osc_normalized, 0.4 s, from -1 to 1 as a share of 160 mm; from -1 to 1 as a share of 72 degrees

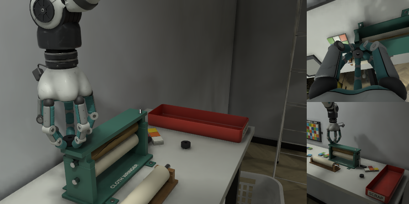R 721 115 151, 0 0 -100, -94 -34 0, 28, tips 0 -22 147, 21 -7 147, 13 18 147, -13 18 147, -22 -7 147. Camera 327 531 409, 41 -85 -32, -90 -44 0

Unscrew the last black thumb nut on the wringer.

[0.003, 0.001, 0.000, -0.002, 0.000, 0.341, 0.90, 0.000, 0.063, -0.044, -0.101, 0.034, -0.061, -0.061, -0.087, -0.061, 0.060, -0.085, -0.067, 0.097, 0.033, -0.060]
